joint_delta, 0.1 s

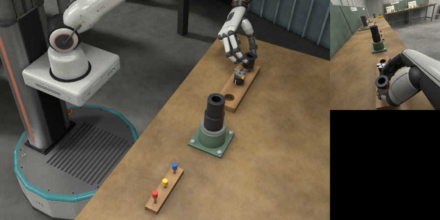R joints -42 51 55 -91 120 133, 717 276 86, 64 -26 -72, -38 -93 0, 35, tips 20 38 176, 34 94 178, 8 95 177, -14 60 80, -31 59 72. Torso joints 376. Base. Camera 1048 -981 1043, -34 62 -70, 88 48 0

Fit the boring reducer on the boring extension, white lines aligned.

R516463514514475473484t504532490i498484495m500486495r500502499l501500500 B500500500
